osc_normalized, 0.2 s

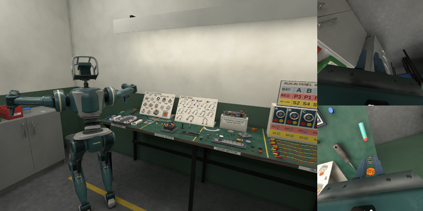R 468 -552 131, 3 -1 -100, 91 42 2, 21. L 495 578 129, 10 24 -96, -96 29 -3, 22. Base. Camera -1540 333 611, 79 -56 -23, -57 -82 2

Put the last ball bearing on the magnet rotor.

[-0.039, 0.281, 0.010, 0.006, 0.005, -0.081, 0.82, 0.000, 0.000, 0.000, 0.000, 0.000, 0.000, 0.60, 0.000, 0.000, 0.000]
